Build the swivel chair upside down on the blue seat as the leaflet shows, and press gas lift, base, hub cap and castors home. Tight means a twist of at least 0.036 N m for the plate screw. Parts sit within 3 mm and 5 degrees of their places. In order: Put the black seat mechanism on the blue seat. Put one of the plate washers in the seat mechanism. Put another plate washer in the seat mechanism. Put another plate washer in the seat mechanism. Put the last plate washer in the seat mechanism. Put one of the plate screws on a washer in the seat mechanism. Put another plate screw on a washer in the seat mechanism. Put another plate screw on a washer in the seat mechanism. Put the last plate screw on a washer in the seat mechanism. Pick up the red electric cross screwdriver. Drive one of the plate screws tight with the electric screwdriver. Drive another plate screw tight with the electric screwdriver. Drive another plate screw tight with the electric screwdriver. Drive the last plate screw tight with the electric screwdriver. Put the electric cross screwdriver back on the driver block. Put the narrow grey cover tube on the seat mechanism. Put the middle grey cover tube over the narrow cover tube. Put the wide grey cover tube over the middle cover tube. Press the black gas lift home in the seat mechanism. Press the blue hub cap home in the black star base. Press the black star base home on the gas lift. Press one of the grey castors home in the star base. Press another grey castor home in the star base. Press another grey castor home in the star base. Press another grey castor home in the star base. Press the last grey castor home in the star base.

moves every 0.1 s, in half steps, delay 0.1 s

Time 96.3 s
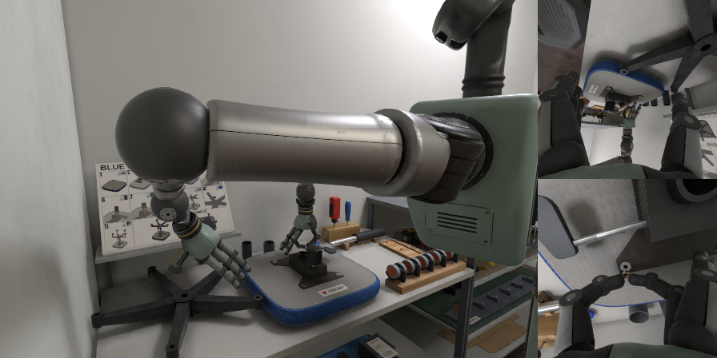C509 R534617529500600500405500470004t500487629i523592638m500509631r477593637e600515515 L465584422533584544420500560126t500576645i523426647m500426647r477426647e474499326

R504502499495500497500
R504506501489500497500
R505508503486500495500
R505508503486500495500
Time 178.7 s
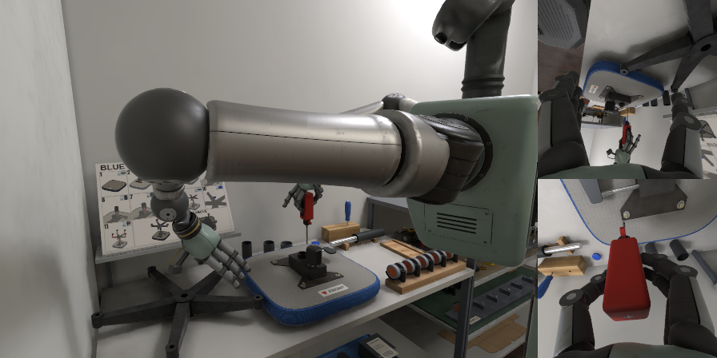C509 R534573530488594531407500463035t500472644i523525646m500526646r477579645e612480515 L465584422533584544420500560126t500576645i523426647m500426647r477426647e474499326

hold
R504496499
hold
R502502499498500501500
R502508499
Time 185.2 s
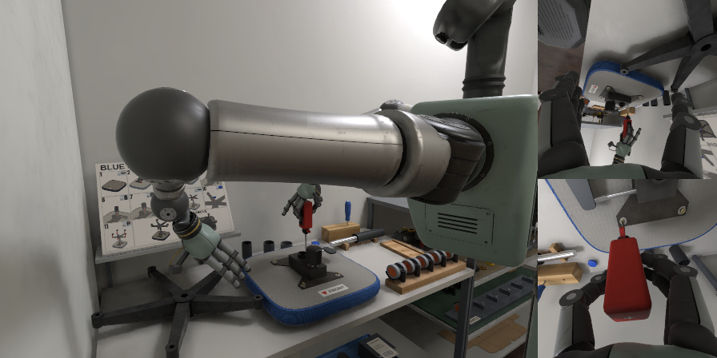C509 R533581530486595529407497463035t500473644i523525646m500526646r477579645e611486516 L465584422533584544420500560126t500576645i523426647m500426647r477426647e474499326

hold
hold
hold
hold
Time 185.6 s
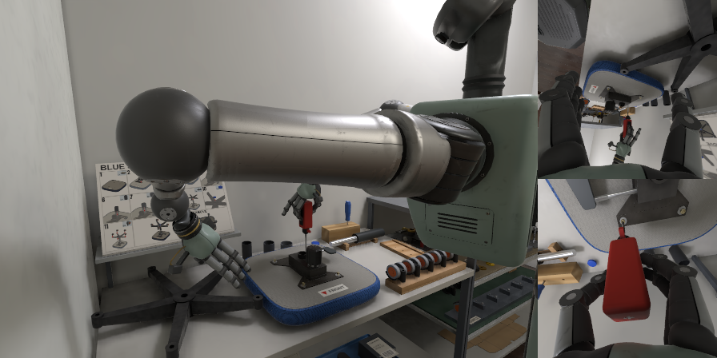C509 R533581530485595529408497462035t500473644i523524646m500526646r477579645e611486516 L465584422533584544420500560126t500576645i523426647m500426647r477426647e474499326

hold
hold
hold
hold
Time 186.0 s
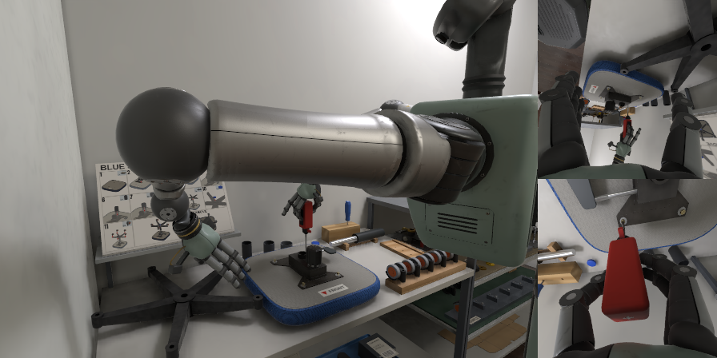C509 R533581530485595529408498461035t500472644i523523646m500526646r477579645e612486516 L465584422533584544420500560126t500576645i523426647m500426647r477426647e474499326

hold
R506504498498502501500
R504502499498500501500
R504500499500500500500
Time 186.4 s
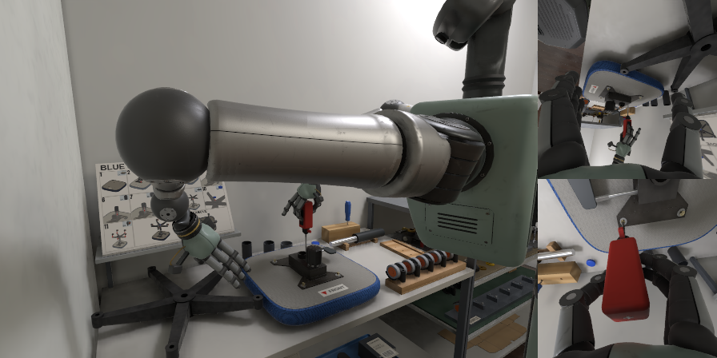C509 R533581530485595528409497460035t500472644i523524646m500526646r477579645e612486516 L465584422533584544420500560126t500576645i523426647m500426647r477426647e474499326

R502498499500498500500
R502498499500496500500
R502494499
R502490499501500502500
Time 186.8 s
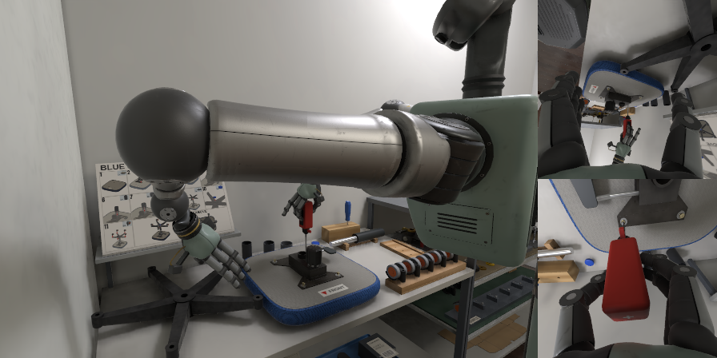C509 R533581530484595528410498457035t500472644i523524646m500526646r477579645e613486517 L465584422533584544420500560126t500576645i523426647m500426647r477426647e474499326

R502480499
R499470498e498482494
R488458493t500530488m500476492
R477462481500502500500 L503498497501500502500
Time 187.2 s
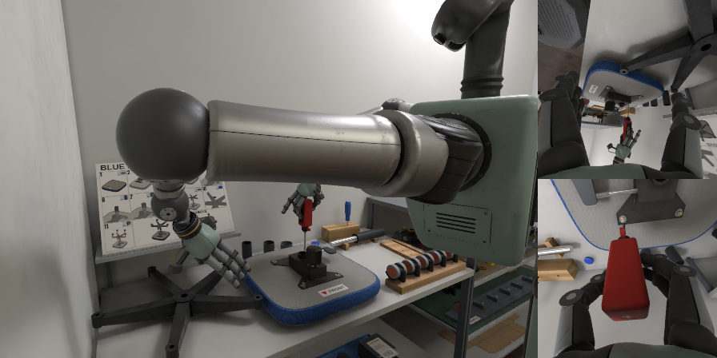C509 R532577530483594528410497457036t500472644i523524646m500525646r477579645e613484516 L465584423533584544420500560126t500576645i523426647m500426647r477426647e474499326

R452478473499504498500
R428484463
R411488453500504500500
R411492451500506500500e405506446
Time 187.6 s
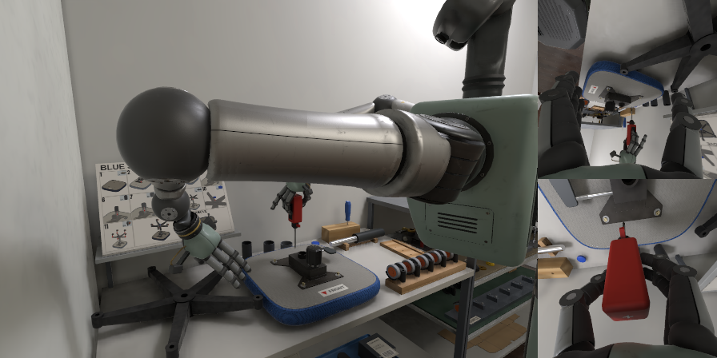C509 R520573523485595528409498459036t500472644i523524646m500525646r477579645e603482511 L465584423532584544420500560126t500576645i523426647m500426647r477426647e474499326

R420494455e415508446
R439498464501502502500e434512455
R463500479501502502500e455512469
R483500490e477506481
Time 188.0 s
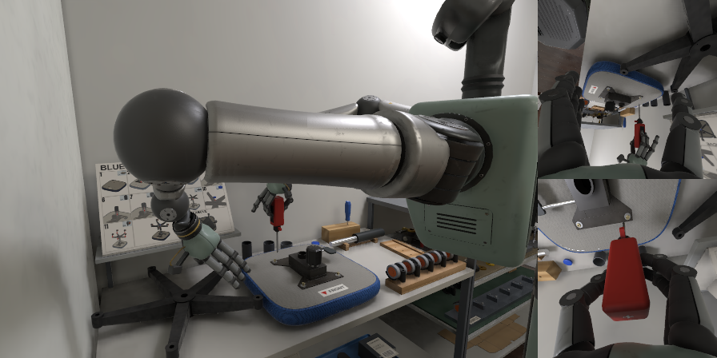C509 R503573514485595529408497461036t500472644i523524646m500526646r477579645e585483500 L465584422532584544420500560126t500576645i523426647m500426647r477426647e474499325

hold
hold
hold
hold
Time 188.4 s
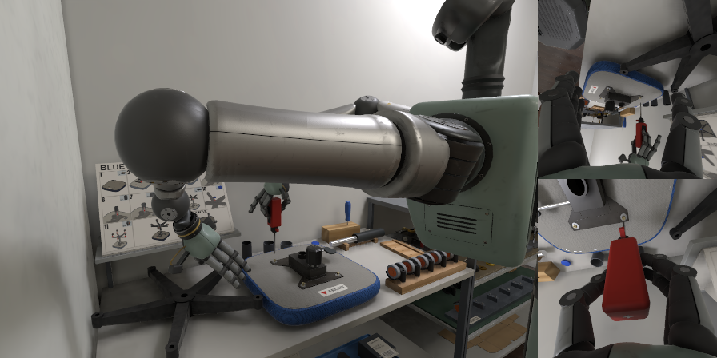C509 R502573513485595529408497462036t500472644i523524646m500526646r477579645e583484498 L465584423532584544420500560126t500576645i523426647m500426647r477426647e474499326

hold
hold
R504498501
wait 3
R504502499
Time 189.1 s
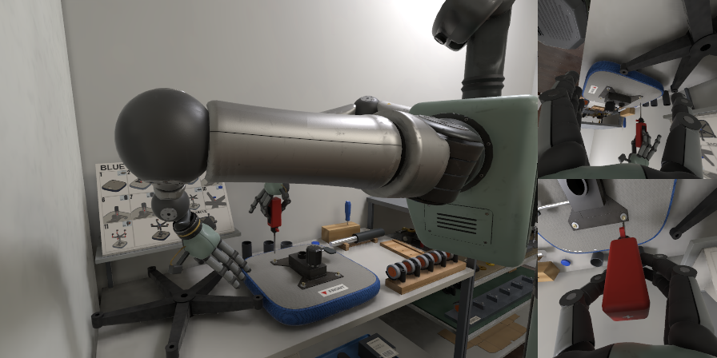C509 R502573514485595529408497462036t500472644i523524646m500526646r477579645e583484499 L465584423532584544420500560126t500576645i523426647m500426647r477426647e474499325

R502508499
R501514498499500498500
R501516498
R503512497
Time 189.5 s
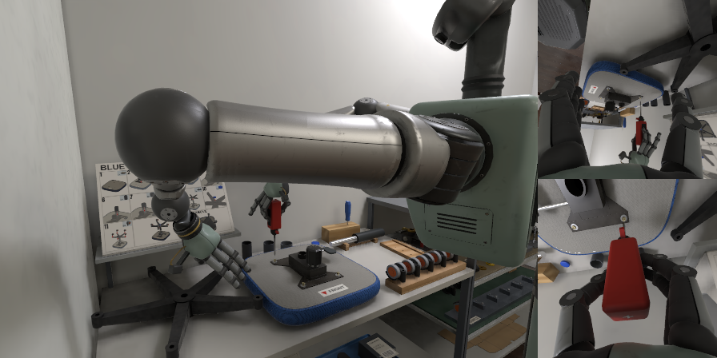C509 R501576513486595529408498462036t500472644i523524646m500526646r477579645e582485498 L465584423532584544420500560126t500576645i523426647m500426647r477426647e474499326

R504504499
R504502501 L504496499
R502504501
R502504499
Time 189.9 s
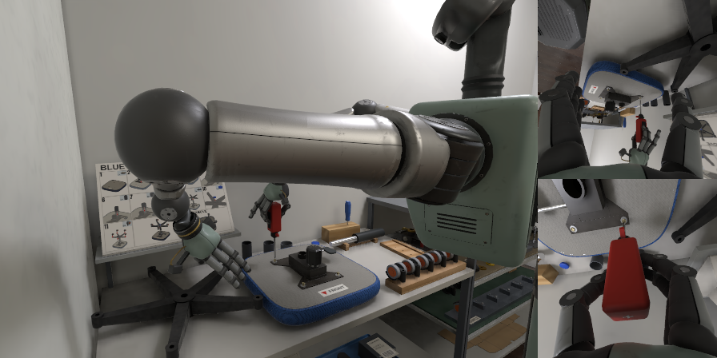C509 R501578513486595529408498462036t500472644i523524646m500526646r477579645e581487498 L465584422532584544420500560126t500576645i523426647m500426647r477426647e474499325

R504504499
R504506499
R504506499
R504508499
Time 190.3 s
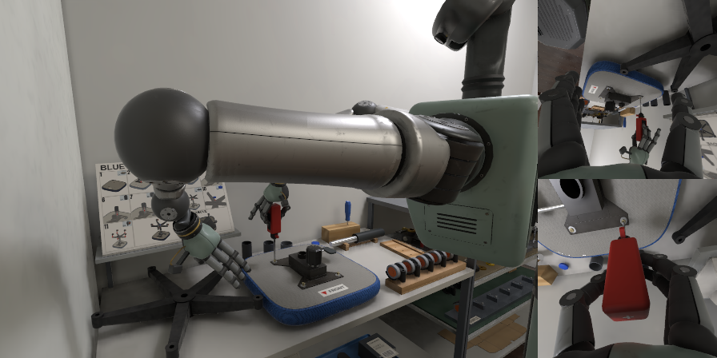C509 R501580513486595529408498462036t500472644i523524646m500526646r477579645e581488498 L465584422532584544420500560126t500576645i523426647m500426647r477426647e474499325

R504510499
hold
hold
hold
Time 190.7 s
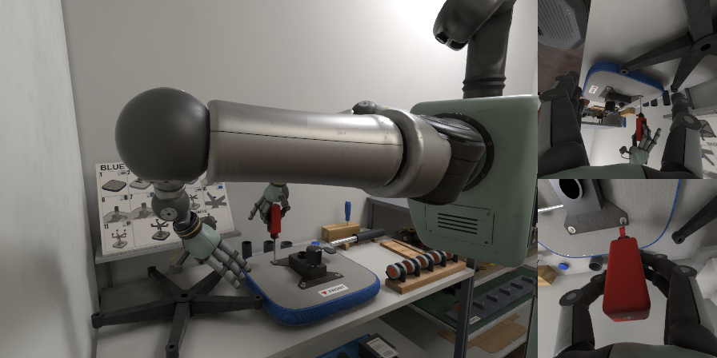C509 R501580513486595529408498462035t500472644i523524646m500526646r477579645e581488498 L465584422532584544420500560126t500576645i523426647m500426647r477426647e474499326

hold
hold
R506510500
hold
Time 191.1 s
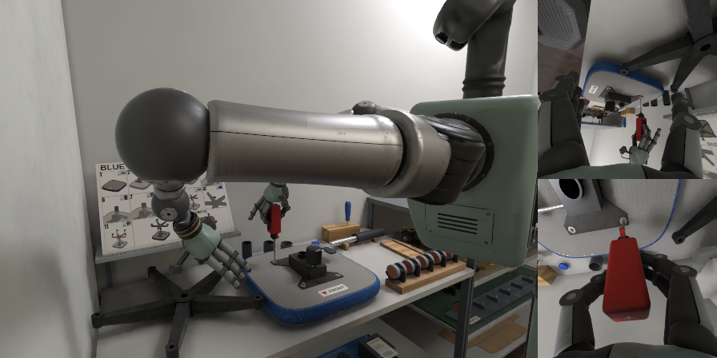C509 R501580513486595529408498462035t500472644i523524646m500526646r477579645e581488498 L465584422532584544420500560126t500576645i523426647m500426647r477426647e474499326

R504510499
hold
hold
hold
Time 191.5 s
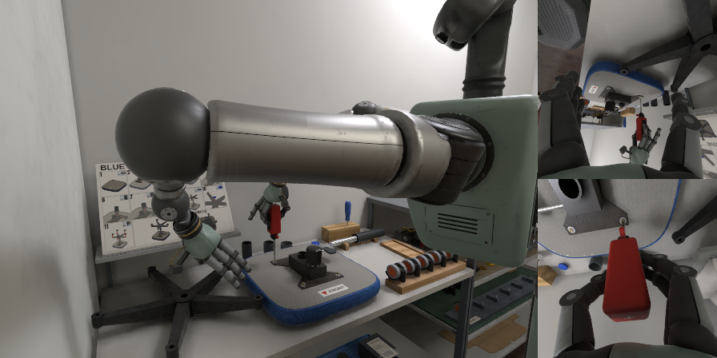C509 R501580513486595529408498462035t500472644i523524646m500526646r477579645e581488498 L465584422532584544420500560126t500576645i523426647m500426647r477426647e474499326

hold
hold
R506510498
hold
